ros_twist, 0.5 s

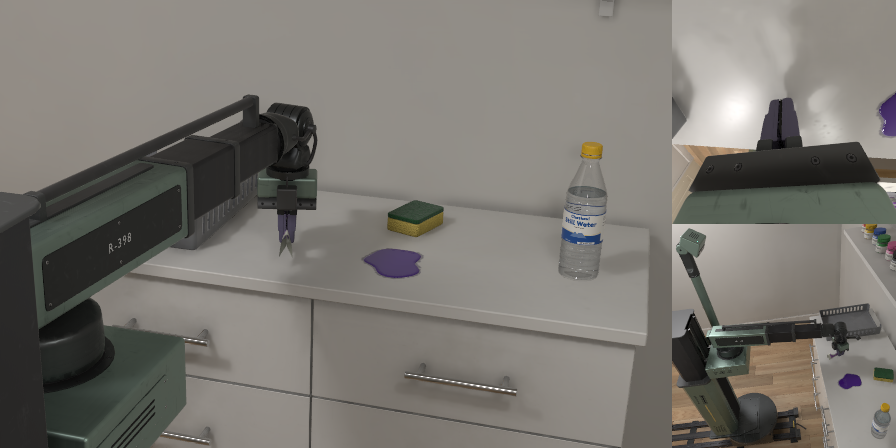R 690 -71 33, 3 1 -100, 29 -96 0, 2. Base. Camera -842 -580 646, 90 25 -35, 28 -96 2

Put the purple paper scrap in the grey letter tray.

twist: {linear: {x: 0.000, y: 0.000, z: 0.098}, angular: {x: 0.00, y: 0.00, z: 0.00}}
gripper: {position: 0.000}
cmd_vel: {linear: {x: 0.000, y: 0.000}, angular: {z: 0.000}}
